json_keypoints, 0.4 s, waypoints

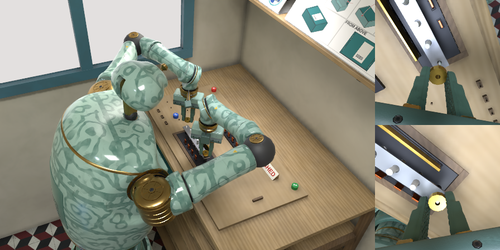R 416 50 72, -1 0 -100, 77 -63 -1, 23. L 420 222 100, -1 -1 -100, -76 65 0, 22. Base. Camera -89 -834 1080, 33 68 -65, 91 -41 2
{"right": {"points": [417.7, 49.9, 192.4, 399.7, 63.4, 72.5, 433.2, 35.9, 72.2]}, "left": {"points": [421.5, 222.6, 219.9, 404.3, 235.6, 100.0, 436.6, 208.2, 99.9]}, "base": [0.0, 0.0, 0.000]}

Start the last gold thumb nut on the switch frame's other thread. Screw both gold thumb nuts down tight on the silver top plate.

{"right": {"points": [417.5, 49.9, 192.6, 408.7, 56.1, 72.7, 424.1, 43.5, 72.5]}, "left": {"points": [420.2, 220.6, 208.3, 411.1, 226.0, 88.3, 427.1, 213.5, 88.3]}}
